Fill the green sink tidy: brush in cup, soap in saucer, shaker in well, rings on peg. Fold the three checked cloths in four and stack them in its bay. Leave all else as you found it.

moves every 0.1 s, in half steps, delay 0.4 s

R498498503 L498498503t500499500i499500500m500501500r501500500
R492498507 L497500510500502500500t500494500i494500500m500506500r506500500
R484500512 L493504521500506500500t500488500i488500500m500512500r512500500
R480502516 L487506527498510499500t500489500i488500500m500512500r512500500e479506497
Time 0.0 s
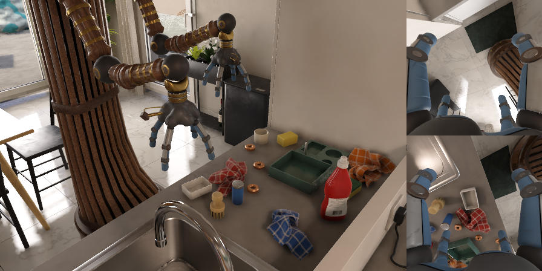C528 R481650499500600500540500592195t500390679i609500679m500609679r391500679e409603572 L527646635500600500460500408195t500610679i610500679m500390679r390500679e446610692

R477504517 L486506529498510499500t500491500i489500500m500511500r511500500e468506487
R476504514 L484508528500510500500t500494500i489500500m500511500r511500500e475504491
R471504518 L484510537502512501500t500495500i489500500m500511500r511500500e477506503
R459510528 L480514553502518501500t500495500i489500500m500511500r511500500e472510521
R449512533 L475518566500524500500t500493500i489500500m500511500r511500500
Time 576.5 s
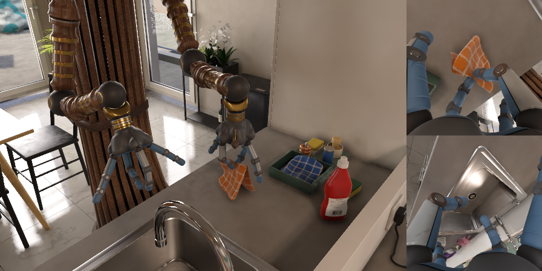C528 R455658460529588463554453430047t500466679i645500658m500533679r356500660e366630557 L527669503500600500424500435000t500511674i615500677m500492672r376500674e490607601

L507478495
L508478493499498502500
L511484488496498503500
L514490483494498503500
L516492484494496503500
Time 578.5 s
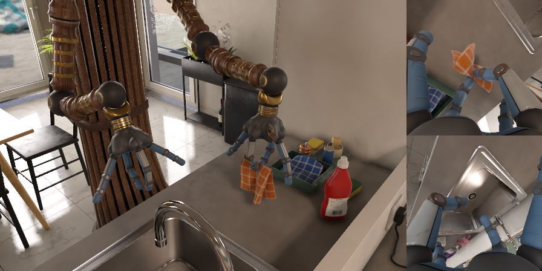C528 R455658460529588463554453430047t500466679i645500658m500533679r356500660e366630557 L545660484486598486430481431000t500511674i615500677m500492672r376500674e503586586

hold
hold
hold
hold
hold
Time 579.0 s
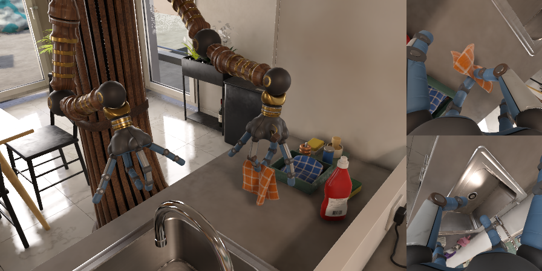C528 R455658460529588463554453430047t500466679i645500658m500533679r356500660e366630557 L546660483486598485431479431000t500511674i615500677m500492672r376500674e505583585

hold
hold
hold
hold
hold
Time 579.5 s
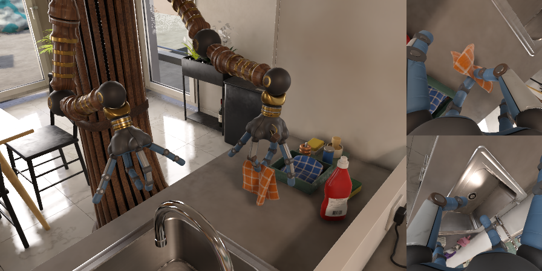C528 R455658460529588463554453430047t500466679i645500658m500533679r356500660e366630557 L546660483486598485431479431000t500511674i615500677m500492672r376500674e505584585

hold
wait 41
L510504510496500503500
L522510519493500505500
L526512524492500507500
L525510521493500508500
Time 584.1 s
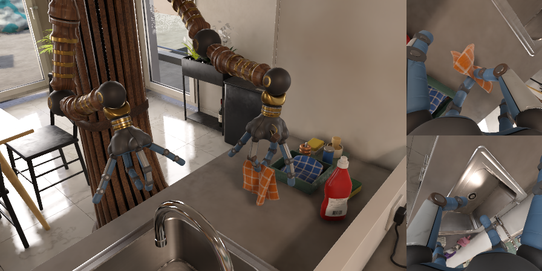C528 R455658460529588463554453430047t500466679i645500658m500533679r356500660e366630557 L546660483486598485431479431000t500511674i615500677m500492672r376500674e505584585

L525510521494500506500
L525510521493500505500
L525512521493500505500
L525512521493500505500
L522512522494500506500
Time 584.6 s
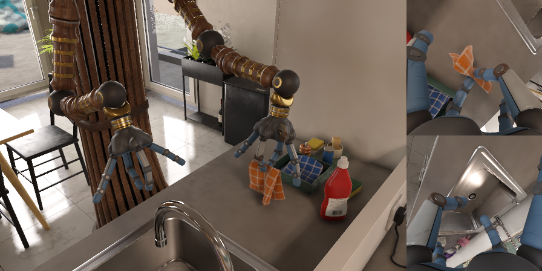C528 R455658460529588463554453430047t500466679i645500658m500533679r356500660e366630557 L552663487480596479432471432000t500511674i615500677m500492672r376500674e509586589

L524512523494498506500
L524508523494498503500
L523506524493498501500
L523504524494498499500
L523502524495498497500
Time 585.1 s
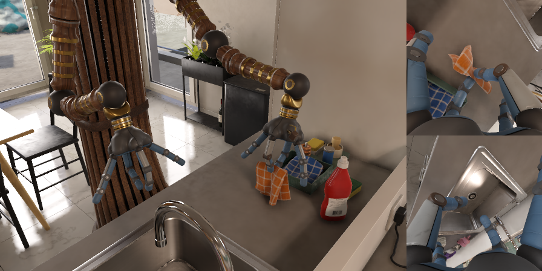C528 R455658460529588463554453430047t500466679i645500658m500533679r356500660e366630557 L559667491475593474434464434000t500511674i615500677m500492672r376500674e512586592

L523504524496498500500
L523504524496498500500
L526504524494498499500
L523504524494498499500
L523504524
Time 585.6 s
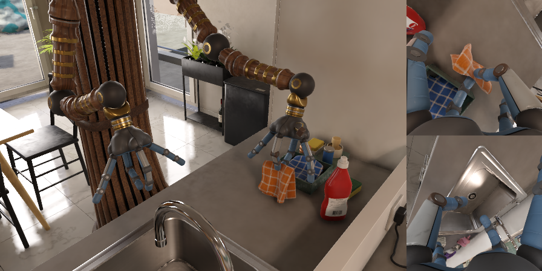C528 R455658460529588463554453430047t500466679i645500658m500533679r356500660e366630557 L565669497476592468435460435000t500511674i615500677m500492672r376500674e514591597

L523504524497498498500
L524504523494498499500
L521504523494498499500
L523502524
L520502525500500500500
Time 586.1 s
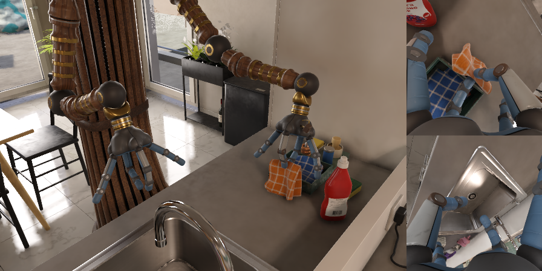C528 R455658460529588463554453430047t500466679i645500658m500533679r356500660e366630557 L573671503477590463436458436000t500511674i615500677m500492672r376500674e516594602

L521500523
L519502524
L520500525
L520500525502502501500
L521500523
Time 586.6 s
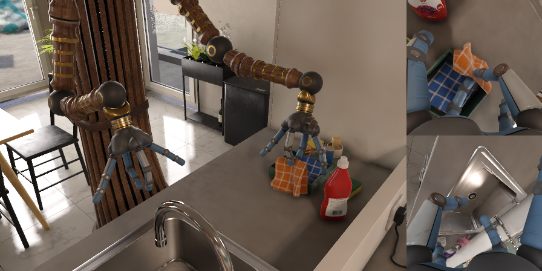C528 R455658460529588463554453430047t500466679i645500658m500533679r356500660e366630557 L580672509478589461436456436000t500511674i615500677m500492672r376500674e518595605

L520502525
L520500525
L518500521
L510498515
hold
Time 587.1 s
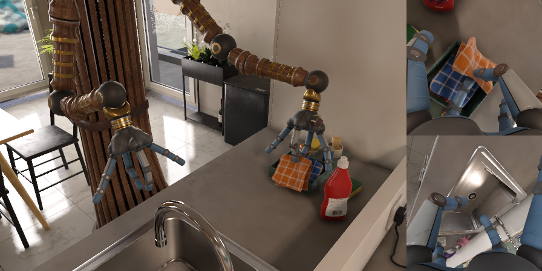C528 R455658460529588463554453430047t500466679i645500658m500533679r356500660e366630557 L585673514477589462436456437000t500511674i615500677m500492672r376500674e522593607

hold
hold
hold
hold
hold
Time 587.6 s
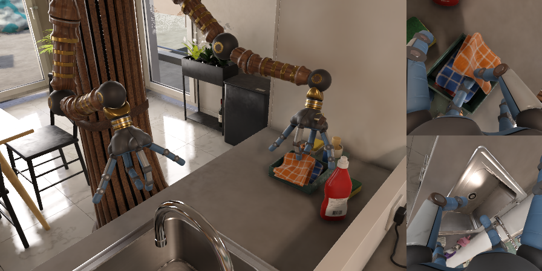C528 R455658460529588463554453430047t500466679i645500658m500533679r356500660e366630557 L588673517477590462436456437000t500511674i615500677m500492672r376500674e523593608

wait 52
L506500510500502500500
L514502517
L516502520500502500500
L513502521500504500500
L513500518500504500500
L513500518
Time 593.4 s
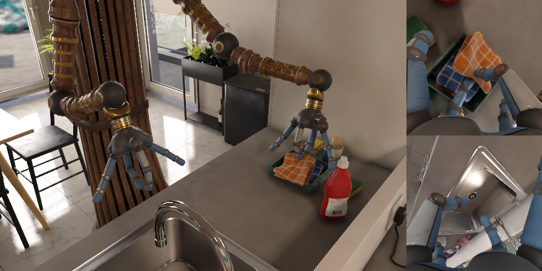C528 R455658460529588463554453430047t500466679i645500658m500533679r356500660e366630557 L589673518477590462436457437000t500511674i615500677m501492672r377500675e524593608

L512502516501502498500
L510504515
L508502514501502498500
L507504513502502497500
L508502511
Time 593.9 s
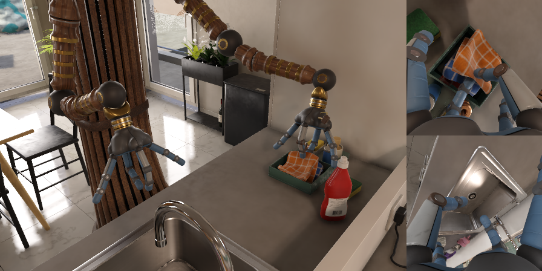C528 R455658460529588463554453430047t500466679i645500658m500533679r356500660e366630557 L594674523476590463434457439000t500511674i615500677m501492672r377500675e528590610

L508502511502500497500
L504500509
hold
hold
hold
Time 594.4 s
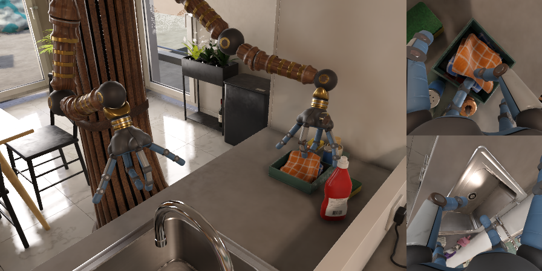C528 R455658460529588463554453430047t500466679i645500658m500533679r356500660e366630557 L597676526477591465432460439000t500511674i615500677m501492672r377500675e530589610

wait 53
L499498502506500494500
L500500500513500489500
L498500499514502487500
L500500500514500487500
L499500502509500491500
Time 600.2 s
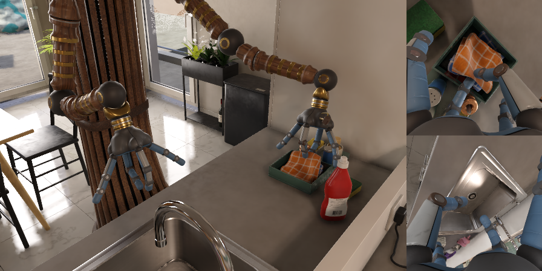C528 R455658460529588463554453430047t500466679i645500658m500533679r356500660e366630557 L597676526478592466431461439000t500511674i615500677m501492672r377500675e529590610

hold
hold
hold
hold
hold
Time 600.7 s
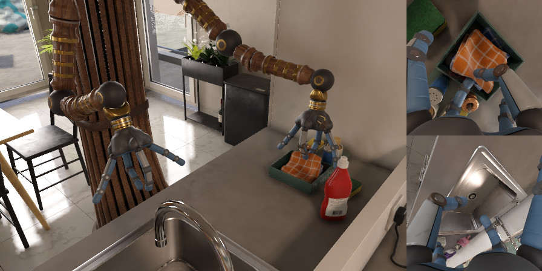C528 R455658460529588463554453430047t500466679i645500658m500533679r356500660e366630557 L597677525487596476428474435000t500511674i615500677m501492672r377500675e527590608

L498498503
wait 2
Lr497500498
Lt500495496i507500497m499508494r492500495
Lt500507502i520500490m499493502r483500488
Lt500517505i524500486m499481506r477500482
Lt500519505i518500488m499478507r483500486
Lt500512503i508500493m500484505r488500490
Li506500495
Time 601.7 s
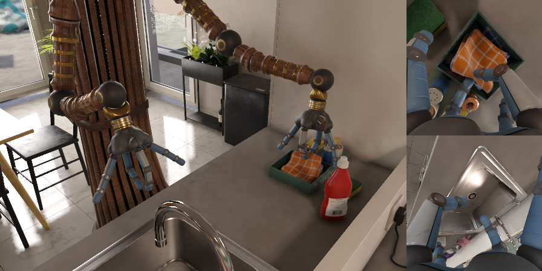C528 R455658460529588463554453430047t500466679i645500658m500533679r356500660e366630557 L597677526487596476428475435000t500511674i616500676m501492673r377500675e527590608

Lr495500496
Li505500496r497500497
Li505500496r499500499
Li505500496
hold
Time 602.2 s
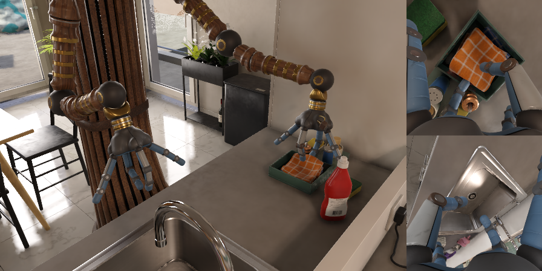C528 R455658460529588463554453430047t500466679i645500658m500533679r356500660e366630557 L597677526487596476428475435040t500530679i638500665m500471679r357500660e527590608

hold
L500492504
L499484506
L499480506
L500480504
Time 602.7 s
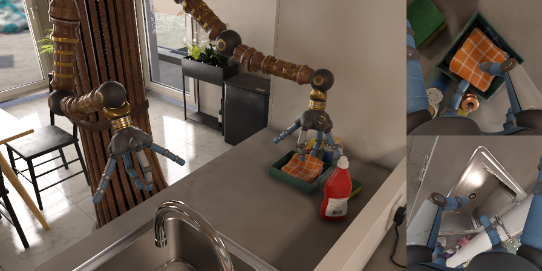C528 R455658460529588463554453430047t500466679i645500658m500533679r356500660e366630557 L597677526487596476428475435040t500530679i644500659m500470679r354500658e527590608

L503482504
L500482504
L496474503501500498500
L495468502505500496500
L492468502507500495500
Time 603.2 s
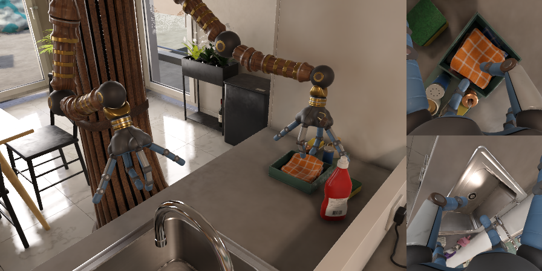C528 R455658460529588463554453430047t500466679i645500658m500533679r356500660e366630557 L597673526488596476428475435040t500530679i646500658m500470679r354500658e526591609

L493468501505500496500
L493468501505500496500e501498498
L493470501505500496500
L496482503504500497500
hold
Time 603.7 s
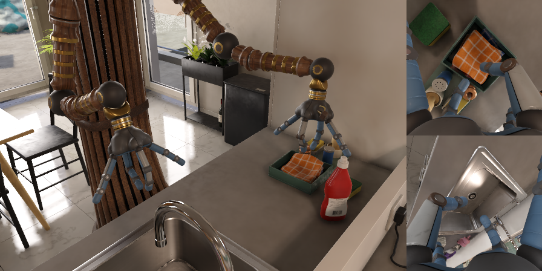C528 R455658460529588463554453430047t500466679i645500658m500533679r356500660e366630557 L597665526491597480427479435040t500530679i646500658m500470679r354500658e523593609

L498498503
hold
L499500502
L496514495
L492526489501500498500
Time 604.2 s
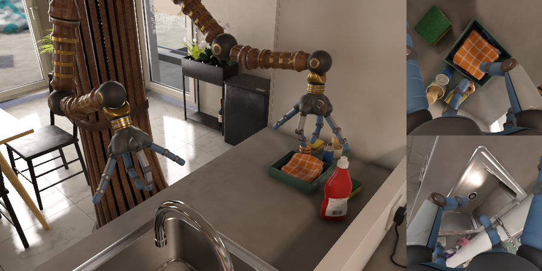C528 R455658460529588463554453430047t500466679i645500658m500533679r356500660e366630557 L596661526493598482427483434040t500530679i646500658m500470679r354500658e523594609

L490530485502500497500
L490532485502500497500
L489532487502500497500
L490530490
L496524495
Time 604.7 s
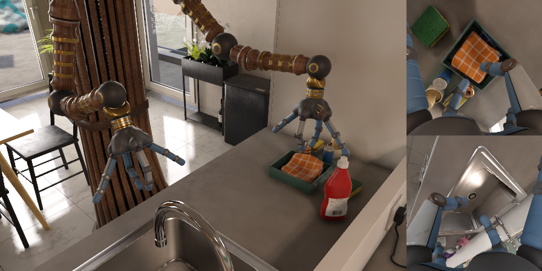C528 R455658460529588463554453430047t500466679i645500658m500533679r356500660e366630557 L594666523494598483427484434040t500530679i646500658m500470679r354500658e523592607

L501516503
L502512505
L501514507500500500500
L501514507
L502514505
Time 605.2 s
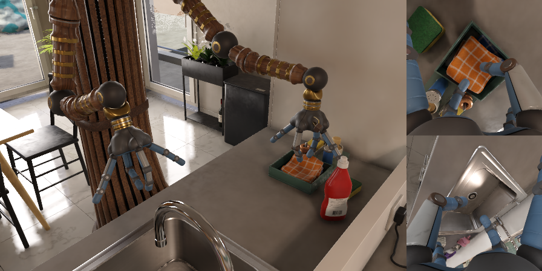C528 R455658460529588463554453430047t500466679i645500658m500533679r356500660e366630557 L593674520495599485426486434040t500530679i646500658m500470679r354500658e523590604

L502510505
L501506507
L502504505
L502504505
L502502505
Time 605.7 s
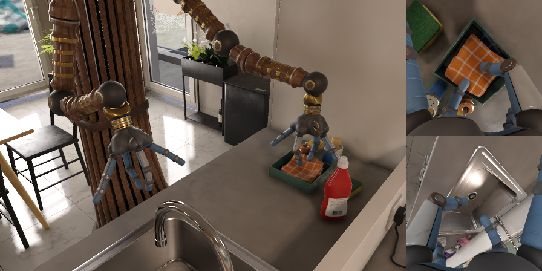C528 R455658460529588463554453430047t500466679i645500658m500533679r356500660e366630557 L594678521495599485426486434040t500530679i646500658m500470679r354500658e524589604

L499504506
L499504506
L501502507
L502500505
hold
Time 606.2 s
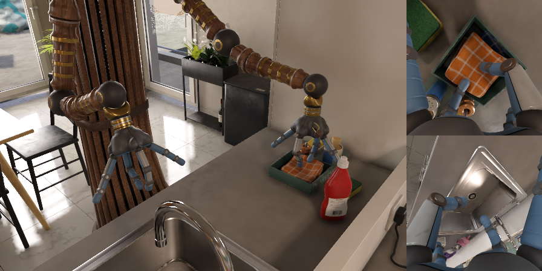C528 R455658460529588463554453430047t500466679i645500658m500533679r356500660e366630557 L594679521495599485426486434040t500530679i646500658m500470679r354500658e525588604

hold
L498490503
L498482503
L498480503
L498482503
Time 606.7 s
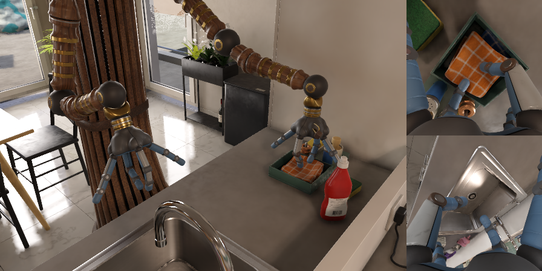C528 R455658460529588463554453430047t500466679i645500658m500533679r356500660e366630557 L595680522495599485426486434040t500530679i646500658m500470679r354500658e525588604

L498480503
L498478503
L495468504
L494456503
L492450502
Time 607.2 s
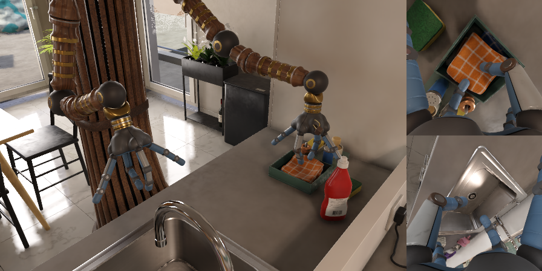C528 R455658460529588463554453430047t500466679i645500658m500533679r356500660e366630557 L595676522495599485426486434040t500530679i646500658m500470679r354500658e524590605

L492450502
L492452502
Rt500498500m500502500 L489452503t500502500m500497500
R497494505t500492500m500508500 L480464507501502498500t500508500m500492500
R494492506t500487500m500513500 L471480511500504496500t500513500m500487500
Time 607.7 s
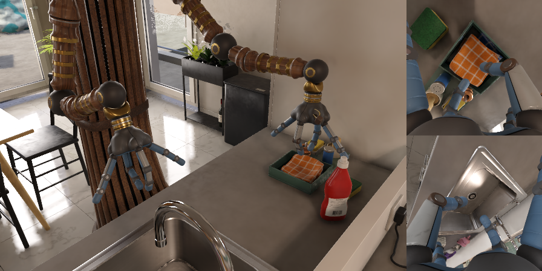C528 R455658460529588463554453430047t500466679i645500658m500533679r356500660e366630557 L593664522496599485426486434040t500530679i646500658m500470679r354500658e521593606

R494490506t500484500m500517500 L465488513t500516500m500483500
R495490504t500483500m500518500 L467486514499502497500t500517500m500482500
R495490504t500483500m500519500 L468486512500504496500t500518500m500481500
R497490505t500482500m500519500 L468488512500504496500t500518500m500481500
R497490505t500482500m500519500 L466486511500504496500t500517500m500481500
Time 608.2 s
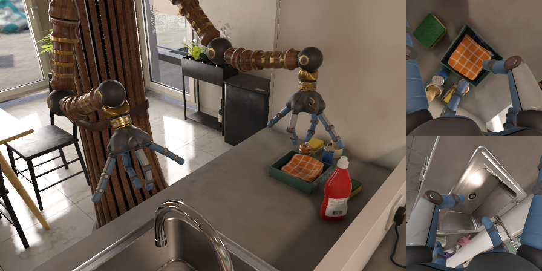C528 R454657461529588463554453430072t500454679i645500658m500545679r356500660e365630557 L587656523498599485425488435065t500543679i646500658m500458679r354500658e516599609

R495490504t500482500m500518500 L465486513499504497500t500517500m500481500
R494490506t500483500m500518500 L468486512499504497500t500517500m500482500
R494490506t500483499m500518499 L468484512500504496500t500518500m500482500
R495492504t500482499m500519499 L468486512500504496500t500518500m500482500
R495490504t500484500m500519500 L468486512t500517500m500482500
